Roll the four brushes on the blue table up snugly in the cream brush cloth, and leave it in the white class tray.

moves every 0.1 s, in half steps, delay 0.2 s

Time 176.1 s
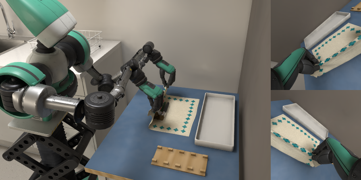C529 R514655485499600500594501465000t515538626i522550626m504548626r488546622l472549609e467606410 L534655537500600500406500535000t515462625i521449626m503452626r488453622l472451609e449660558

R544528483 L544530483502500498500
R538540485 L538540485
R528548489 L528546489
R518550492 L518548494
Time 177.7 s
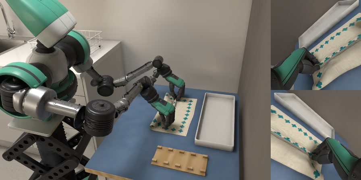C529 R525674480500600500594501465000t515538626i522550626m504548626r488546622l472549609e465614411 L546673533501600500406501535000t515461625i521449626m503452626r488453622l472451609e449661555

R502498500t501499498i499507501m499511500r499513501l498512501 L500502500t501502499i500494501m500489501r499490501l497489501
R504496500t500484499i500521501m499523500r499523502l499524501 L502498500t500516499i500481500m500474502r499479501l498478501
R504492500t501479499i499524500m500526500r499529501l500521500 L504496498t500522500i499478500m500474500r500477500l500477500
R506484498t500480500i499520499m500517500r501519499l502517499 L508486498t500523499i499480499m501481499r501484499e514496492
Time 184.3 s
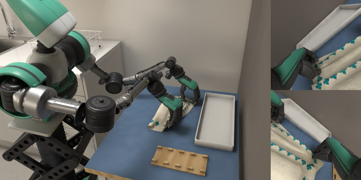C529 R533666477499600500594501465000t515541626i522552626m504550627r487547621l472549609e466610411 L560672523499600500409499540028t515474624i521432625m504431625r487431622l473430609e462654548

L498508502500500500500i500499500
hold
hold
Lt500497500i500501500m500502500r500503500l500503500
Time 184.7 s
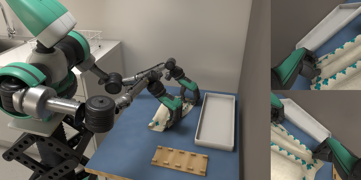C529 R533666477500600500594500465000t515541626i522552626m504550627r487547621l472549609e466610411 L560673523501600500409501540027t515474624i521433625m504432625r487431622l473430609e461654548

L496506502t500495500i500504500m500505500r500505500l500505500
L494506504r500505500
L492506504t500495500i500504500m500505500r500505500l500505500
L494508504t500495500i500504500m500505500r500505500l500506500
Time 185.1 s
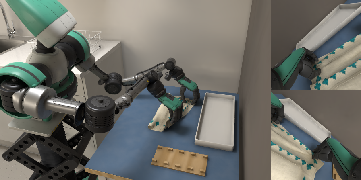C529 R533666477500600500594500465000t515541626i522552626m504550627r487547621l472549609e466610411 L560673523501600500409501540025t515473624i521433625m504433625r487434622l473432610e461655548

L494506504t500496500m500505500r500505500l500506500
L494508504t500495500i500504500m500505500r500505500l500506500
L494508502t500495500i500504500m500505500r500505500l500506500
L492506502t500495500m500505500r500505500l500506500
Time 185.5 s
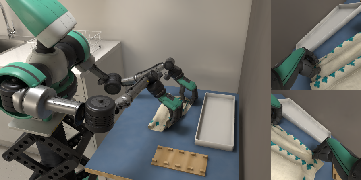C529 R533666477500600500594500465000t515541626i522552626m504550627r487547621l472549609e466610411 L558673524500600500409500540014t515468625i521438625m504440625r487440622l472439610e460655549

L494508502t500495500i500504500m500505500r500506500l500506500
L496508502t500495500i500504500m500505500r500506500l500506500
Lt500495500i500504500m500505500r500506500l500505500
L498506502t500494500i500504500m500505500r500505500
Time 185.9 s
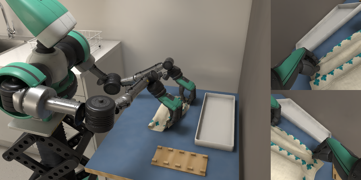C529 R533666477500600500594500465000t515541626i522552626m504550627r487547621l472549609e466610411 L557673524500600500409500540003t515463625i521443625m504446625r487446622l472446610e459656549

Lt500493499i500505500m500505500
L500504500t500492499i500506500
L500502500t500497499i500507499
L498494502t500494498i500504499
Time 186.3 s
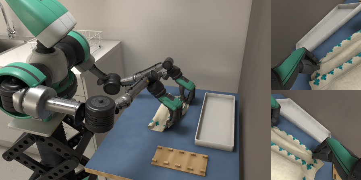C529 R533666477500600500594500465000t515541626i522552626m504550627r487547621l472549609e466610411 L557673525500600500409500540000t515461626i521446626m504450626r487453622l472451610e459656550

L494486504t500489497i499506498m501504498
L492474508t501484495i499507498m501505498
L490468510t501483495
L492468510
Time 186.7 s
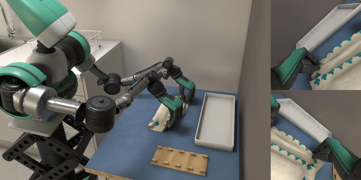C529 R533666477499600500594501465000t515541626i522552626m504550627r487547621l472549609e466610411 L557672525500600500409500540000t515462626i521449626m504452626r487453622l472451610e459656550

L492474508
L496484506
hold
hold
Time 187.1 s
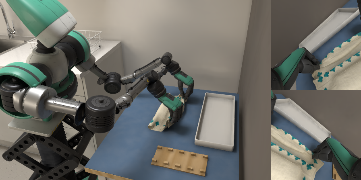C529 R533666477500600500594500465000t515541626i522552626m504550627r487547621l472549609e466610411 L555666527500600500409500540000t515461626i521448626m504451627r487453622l472451610e460655551

hold
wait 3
R490490504500502500500 L492488506
R478478509500506500500 L482478512
R466468513500508500500 L472468519
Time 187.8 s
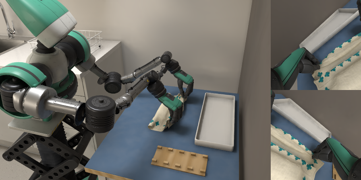C529 R533666477499600500594501465000t515541626i522552626m504550627r487547621l472549609e466610411 L555665527500600500409500540000t515461626i521447626m504451627r487453622l472451610e460655551

R460464515500508500500 L465466521e488504508
R456466517 L461466523
R456470517e502484500 L461470523
R454478517e502488502 L459478523
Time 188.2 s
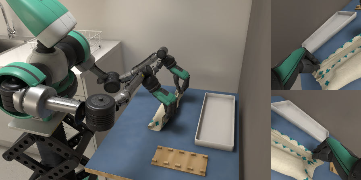C529 R526660480500600500592500461000t515541626i522552626m504550627r487547621l472549609e466609411 L549659531500600500408500540000t516461626i521447626m504451627r487453622l472451610e458655553

R455484519e502492504 L457484521
R453492521 L453492523
R453500519 L453500523
R451508519 L453508523
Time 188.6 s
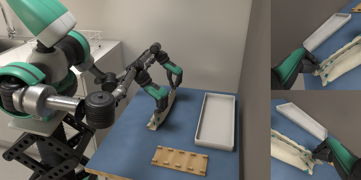C529 R517656484500600500592500461000t515541626i522552626m504550627r487547621l472549609e467606411 L541655535501600500409501540000t516460626i522447626m504451627r487453622l472451610e454657556

R453514519 L455514521
R453522521 L455520523
R455528521 L455528523
R457538519e500516516 L459536521
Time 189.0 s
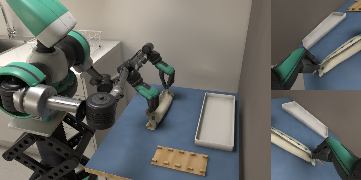C529 R508658488500600500592500460000t515541626i522552626m504550627r487547621l472549609e467608413 L531657539501600500409501540000t516460626i522447626m504451627r487453622l472451610e447660559

R462544515 L464544517
R474548509500502500500 L476548513
R486548504 L486548506
R496544502 L496544504
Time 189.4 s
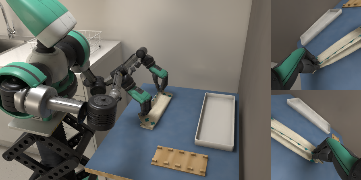C529 R499665492500600500592500460000t515541626i522552626m504550627r487547621l472549609e467612415 L523664542500600500409500541000t516460626i522447626m504451627r487453622l472451610e436664560

R502536498 L500536502
R502522498 L502522500
hold
hold
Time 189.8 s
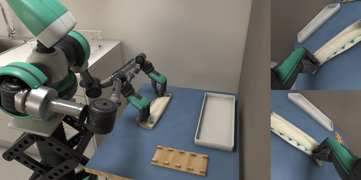C529 R498673492500600501592500460000t515541626i522552626m504550627r487547621l472549609e466616417 L522672543500600500409500541000t516460626i522447626m504452627r487453622l472451610e430666560

hold
R500502498t501513496i498493498m500497498r500503501l499503501 L500500502t500488496i499505498m500502498r500497500l500497500
R498500498t500496500i499507501m500510500r499511501l497511502 L500496502t499503499i500493500m500490499r499486502l498488501
R498498498t500482500i500523501m500523500r498530502l497525501 L498494504t499517499i500479500m500477500r499470502l498476501e502502494
R496494500t500475498i499524500m501526500r499531501l501524500 L496492504t499524499i500477499m500469501r500472500l500474500
R496480502t500478498i499525497m501517499r501520499l502519499 L494482502t499524499i499483499m500479499r501482498
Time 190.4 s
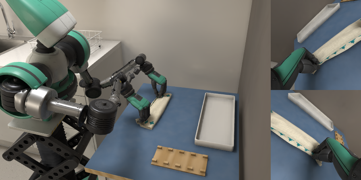C529 R498673492500600501592500460000t515540626i522553626m503551626r487550622l471552610e466617417 L522672543500600500409500540000t516460625i521446626m504450626r487449622l472448610e429666560

R494468504t500487498i499516495m500510498r502508498l502510499e504482502 L494470502t500513499i499490499m500489499r501493498l501491499
R494458502i500506498m500505499l501507499e506476502 L494460502r501497499l501494499
R498456500i500500501l501504499 L498458500i500497500m500499500l501496499
R514466494500500502500i500497502 L512468494500500502500r500499500
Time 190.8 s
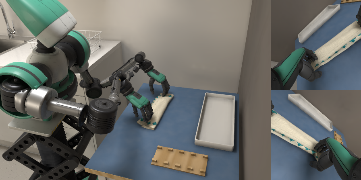C529 R497670492500600500592500460047t515516624i521580625m504576626r487579622l471578610e466615417 L521669543500600500409500540047t515484624i521423626m504422625r487422622l471422610e430666560

R532478485500500504500 L530478487502500504500
R543492481502500504500 L540494483
R545500481502500504500 L542500481502500504500
R542504481502500504500 L540506481
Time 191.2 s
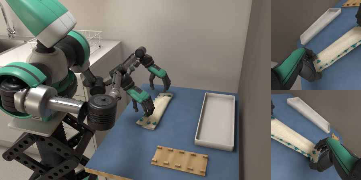C529 R500663491499600500592501460050t515514624i521580626m504579625r488580622l472582609e467612416 L523662542499600501409499541050t515486624i521421626m504421626r488420622l472418609e437664560

R538506483 L536508483500500502500
R532510485 L530512487
R526512489 L524512489
R516508492 L514508494
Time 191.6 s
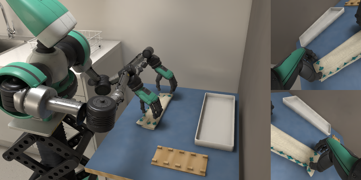C529 R508664488496600501591504460050t515514624i521579626m504579625r488580622l472582609e466612413 L531663539497600501409496541050t515486624i521421626m504421626r488420622l472418609e444662559

hold
hold
L498498500
hold
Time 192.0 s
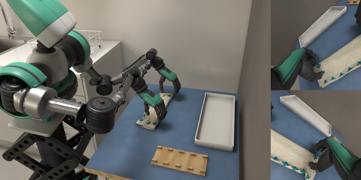C529 R512666486496600502592504460050t515514624i521579626m504579625r488580622l472582609e466612412 L535665537496600501409496540050t515486624i521421626m504421626r488420622l472418609e446661558

hold
R504514498t500503500i500497500m500497500r500497500l500498500 L502514498t500497500i500503500m500503500r500503500l500504500
R506526498t500505500i500495500m500495500r500495500l500495500e500504500 L504526498t500495500i500505500m500505500r500505500l500506500
R506536498t500505500i500495500m500495500r500495500 L504536498t500495500i500505500m500505500r500505500l500506500
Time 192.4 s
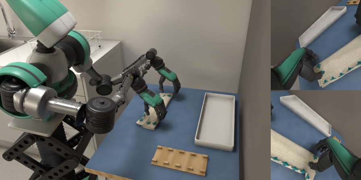C529 R512666486496600502591504460050t515514624i521579626m504579625r488580622l472582609e466612412 L535665537497600501409497540050t515486624i521421626m504421626r488420622l472418609e446661558

R502534500t500504500i500494500m500495500r500495500l500495500 L502534500t500496500i500505500m500505500r500506500l500506500
R500530500t500504500i500494500m500495500r500495500l500495500 L500530500t500496500i500505500m500505500r500506500l500506500
R498520500i500494500m500495500r500495500l500495500 L498522500i500506500m500505500r500506500l500505500
R498510500t500504500i500494500m500495500r500495500l500495500 L498510500t500496500i500506500m500506500r500506500l500505500
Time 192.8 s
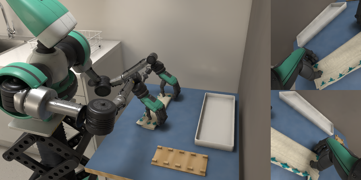C529 R513673486496600502591504460038t515520624i521572626m504573625r488574622l472576609e466614413 L535672537497600501409496540038t515480624i521427626m504427626r488427622l472426609e444662558

R496504500t500504500i500494500m500495500r500495500l500495500 L496506500t500496500i500506500m500505500r500506500l500505500
R496504502t500504500i500494500m500495500r500495500l500495500 L494506502502500502500t500496500i500506500m500506500r500506500l500505500
R496504502t500504500i500493500m500495500r500495500l500495500 Lt500496500i500506500m500506500r500506500l500505500
R494504502t500504500i500493499m500495500r500495500l500495500 L494506504t500496500i500507500m500506500r500506500l501505500
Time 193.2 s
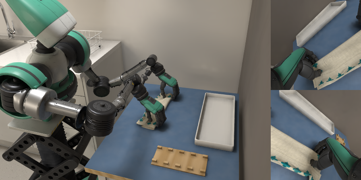C529 R512674486497600502591504460028t515524624i521566626m504567625r488567622l472570609e466615413 L535673537497600501409497540028t515476624i521432626m504434626r488435622l472433609e442663558

R494504502t500504500i500493499m500495500r500494500l500494500 L494506502t500496500i500507499m500506499r500506500l501505500
R494504502t500505500i500493500m500495500r500494500l500494500 L494506502t500496500i500507499m500506499r500506500l500505500
R496502502t499504500m500495500r500494500l500494500 L494506502t500495500i500507500m500505500r500506500l500505500
R496502502t500505500i500495500m500495500r500494500l500494500 Lt500495500m500505500r500506499l500505500
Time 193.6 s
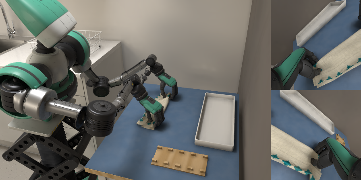C529 R512674486496600502591504460017t515528624i521558625m504561625r488561622l472563609e466616413 L534673537497600502409497540017t515472624i521439626m504441625r488442622l473439609e442663558

R496504502t500505500i500493499m500495500r500494500l501494500 L494506504t500495500i500506500m500505500r500506499l500505500
Rt500505500i500493499m500495500r500494500l501494500 Lt499495500i500508499m500505500r500506500l500505500
R498502500t500506500i500494499m500495500r500494500l500494500 L496504502t499494500i500508499m500505500r500505500l500505500
R500492500t500506500i500495499m500495500r500494500l500494500 L500496502t499494500i500507499m500506500l500505500
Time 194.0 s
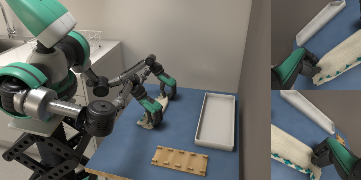C529 R511674486496600502591504460006t515532625i521552626m504555626r488554622l472556609e466616413 L534673538497600501409497540007t516467625i521444626m504446625r487449621l472445609e441663558

R500480500t500507500m500494500 L502482502t500493499i500506498
R504464498498500498500t500508499 L504466500498500498500t500492499
R506452496498500494500t499509499 L506452498496500494500t500493498i500503499m501503498
R510444496496500490500t500509497m500497498e506468498 L510444496496500490500t501488496i499506498m501504497
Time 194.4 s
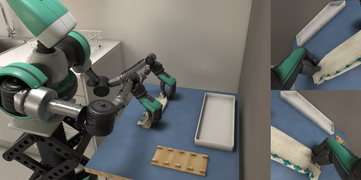C529 R511672487496600502591504460000t516536626i521550625m504549626r488547622l472549610e466615413 L534671538496600502409496540000t515465625i521450626m503450627r487453621l472450609e442663558

R512444494496500490500t500514495i499493497m500496497e506464498 L512442494496500490500t501483494i499510497m501506497
R512450496496500490500t501519493i499489496m501494497 L512448494496500490500t501482494i499511496
R510458496496500492500t501519493m501494497 L510458496496500492500
R506474498 L506476498m500506497
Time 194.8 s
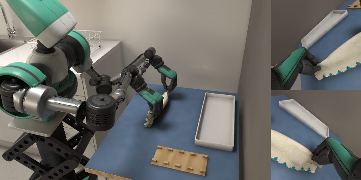C529 R513661485502600499592498460000t515537625i521551626m503549626r488547622l472549609e467610413 L536660537503600499409503540000t516464625i521450626m504451626r487453621l472451609e446661558

L502490500500500498500
hold
Lt501482494m501504498
Lm501504498
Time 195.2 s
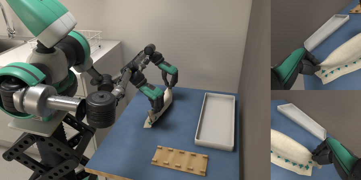C529 R515657485505600497591495460000t515538625i522550625m504549626r488547622l472549609e467607413 L537656536506600497409506540000t516463625i522450626m504453625r487453621l472451609e448660558

hold
hold
hold
R510496494500498498500 L510494494500500498500
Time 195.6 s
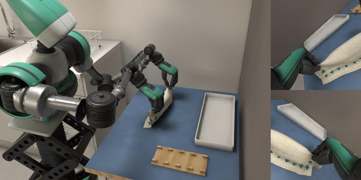C529 R515657485505600497591495460000t515538625i522550625m504549626r488547622l472549609e467607413 L537656536506600498409506540000t516463625i522450626m504453625r487453621l472451609e448660558

R524490487498498496500 L524490487498498496500
R543482477498498492500 L541482479496496492500
R559476470496496488500 L557476470496496488500e535486473
R579472460496496484500 L575468462494496484500e545482465
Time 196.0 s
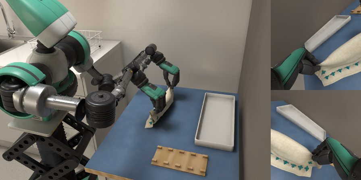C529 R518656483507600497592493461000t515538625i522550625m504549626r488547622l472549609e467606412 L540655535507600497408508539000t516463625i522450626m504453625r487453621l472451609e449660557

R589468456494494482500 L587464456494494482500
R597468451494494482500e500478490 L593466453494494482500
R597470453494494484500e500480496 L595470455494494482500
R599476455494496484500e502486504 L595478457494496482500
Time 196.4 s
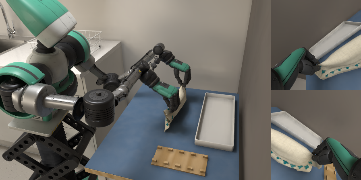C529 R534651476517598494592482464000t515538625i522549625m504549626r488547622l472549609e467603409 L556649527517598493408519536000t516463625i522450626m504453625r487453621l472451609e458656551

R597484457496498486500e502496512 L595486459496496484500
R597492459496498488500e505502520 L595494461496498488500
R597496461498500488500e507504530 L595496463496500488500e547446479
R595502463498500488500e509508542 L595502465496500490500e550440487
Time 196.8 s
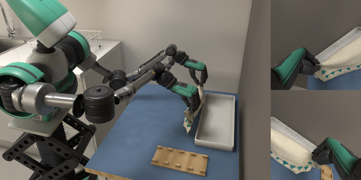C529 R554647467526596490590472467000t515538625i522549625m504549626r488547622l472549609e467601410 L575645519527596490410529533000t516463625i522450626m504453625r487453621l472451609e468649545

R595502465498500490500 L595502467498498490500e550432483
R591504468496500492500 L589504468498498490500e547422481
R585504470498500492500 L583506470498500490500e545414475
R559512478498500492500 L556514484498500492500
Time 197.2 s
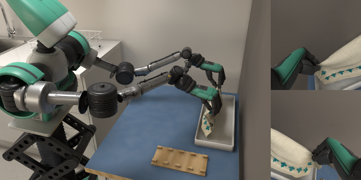C529 R574647460532594488589466468000t515538625i522549625m504549626r488547622l472549609e468601418 L595645512532594488412534532000t516463625i522450626m504453625r487453621l472451609e478636540

R528528489498500492500 L518530496498500494500
R496538502 L488540504
R474540511 L470540511
R462540515 L462536513
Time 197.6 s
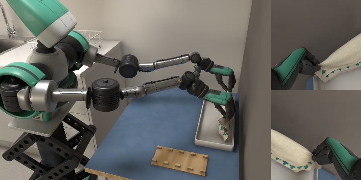C529 R584651456535593487587462469000t515538625i522549625m504549626r488547622l472549609e469604431 L604650508536592487413538532000t516463625i522449626m504453625r487453621l472451609e484625537

R460540515e495526460 L460538515
R460540513e493528466 L462538515
R462540513 L464540513
R476536509 L476536509
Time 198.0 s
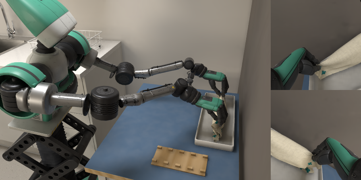C529 R577659459536592487587461469000t515538625i522549625m504549626r488547622l472549609e468608425 L597657511537592487414539532000t516463625i522450626m504453625r487453621l472451609e478637541

R490536504 L492536502
R508530498 L508530498
R516530494 L516528494
R520524493 L518522494
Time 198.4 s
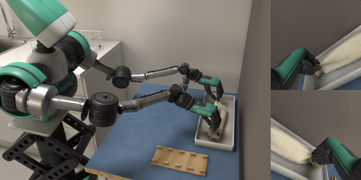C529 R573666460536592487587461469000t515538625i522549625m504549626r488547622l472549609e467613422 L593665512537592487414539531000t516463625i522450626m504453625r487453621l472451609e473643543

R518520492 L518520494
R510512496 L510514496
R504506498
hold
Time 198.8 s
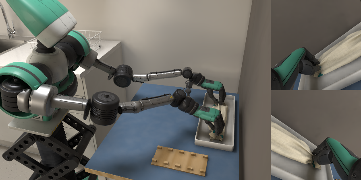C529 R577671459536592487587462469000t515538625i522549625m504549626r488547622l472549609e467615427 L597669511537592487413539532000t516463625i522450626m504453625r487453621l472451609e476640541

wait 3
L502500500
hold
L502500500
hold
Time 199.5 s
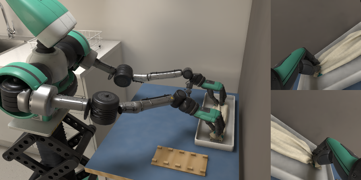C529 R577671459536592487587462469000t515538625i522549625m504549626r488547622l472549609e467616428 L597670511537592487413539532000t516463625i522450626m504453625r487453621l472451609e476640540

hold
R502498498t501517494i498492497m501495497r500501500l500501500 L502500500t500483494i498509496m500503498r500499500l500499500
Rt501506497i499503501m500504499r500507500l499506500 L504498498t500493497i499497500m500494500r499492501l499493501
R504496498t500492499i500513501m500515499r499517500l498520501 L504496498t499507499i499487501m500480503r499484501l499482501
R504494498t500485500i500520500m500519500r499520501l500522500 L504494498t500513499i500482501m500478501r500475502l500480500
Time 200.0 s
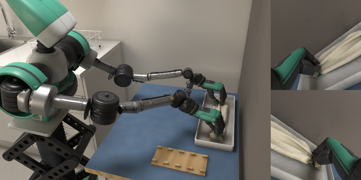C529 R577671459536592487587462469000t515538625i522549625m504549626r488547622l472549609e467616428 L597670511537592487413539532000t516463625i522450626m504453625r487453621l472451609e476639540

R504492498t500482501i499518499m500514500r501513500 L502492500t500516500i500482499m500483500r500484500l501486499
R502488500t500490500i499511499m500509500r501508499 L502488500t500510500i500487499m500492498r501492499l501493499
R498476502t500496500r501505499l501503499 L500476500i500495499r501498498l501496500
R496460502 L498460500
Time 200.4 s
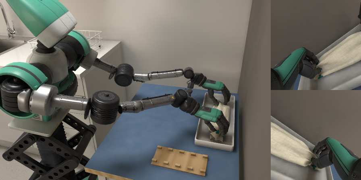C529 R578670458536592487587462469025t515527625i522567626m504566626r487566623l472570610e467615429 L598669511537592487413539532025t515473624i521434626m504432626r487431623l472431610e477638540

R496444502l500501500 L496444502i500501500r500499500
R492434502 L490434504
R478430511502500504500e505462466 L478428509500500504500
R460430517504500510500e503458460 L462430517502500510500
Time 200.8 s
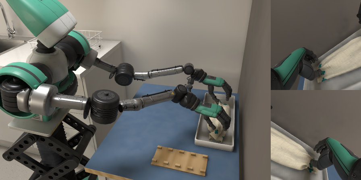C529 R578664458536592487587462469033t515523625i521570625m504570625r488571622l473573609e468613426 L598662511537592487413539532033t515477624i521429625m504429625r488429621l472427610e478638540

R439436528506500516500 L439436528506500516500
R419446536507500522500 L421444536509500522500
R409454542509498524500 L409452540509500524500
R411456540509498524500 L411458540507500524500
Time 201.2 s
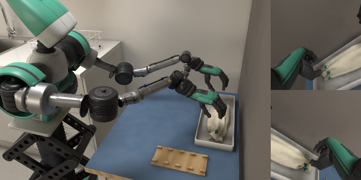C529 R571650461531594489589467468033t515523625i521570625m504570625r488571622l472573609e468605418 L591648514532594489412534532033t515477624i521430626m504429625r487429622l473427610e477638545

R429466532507500520500e498478486 L429468532507500520500
R449478523504500516500 L451476523504500516500
R474488513 L474488513
R490496504 L490496504
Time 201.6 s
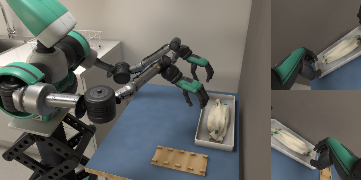C529 R553641469518598494593481467033t515523625i521570625m504570625r488571622l472573609e467601412 L573640522518598494408519533033t515477624i521430626m504429625r487429622l473427610e473641552

hold
hold
hold
hold
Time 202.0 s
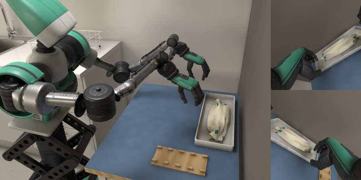C529 R550640470514599495593485467033t515523625i521570625m504570625r488571622l472573609e467600412 L570638523514599495407515533033t515477624i521430626m504429625r487429622l473427610e473640553

L498498500
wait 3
R490500488 L504504486502500502500t500506500i500494500m500494500r500494500l500494500
R475500475 L509508472t500511500i500489500m500489500r500489500l500491500
R457500449 L515514452502500504500t500516500i500484500m500484500r500484500l500484499
R442500434 L518518437502500504500t500518500i500483500m500483500r500482500l501486499
